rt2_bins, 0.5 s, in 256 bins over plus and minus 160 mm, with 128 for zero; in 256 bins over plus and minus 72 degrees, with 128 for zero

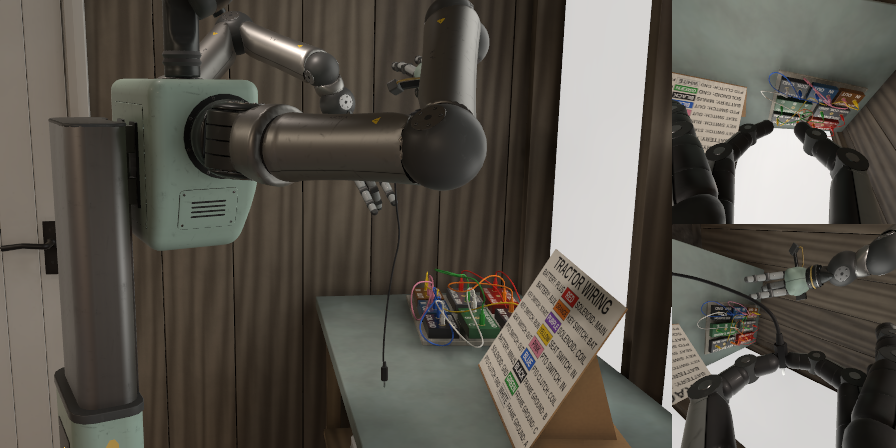R 459 -143 559, 29 84 -46, -9 51 86, 6, tips 0 -14 129, 23 95 135, 0 9 131, -23 96 135. L 524 129 347, 37 -9 -92, 33 94 4, 22, tips 0 20 145, 23 -101 131, 0 -19 147, -23 -103 129. Base. Camera -325 -1262 606, 47 86 -19, 88 -47 1

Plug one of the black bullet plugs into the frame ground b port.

0 128 128 128 128 128 128 255 128 128 128 128 128 128 128 128 128 128 128 128 128 128 128 128 128 128 212 128 128 128 128 128 128 128 128 128 128 128 128 142 162 109
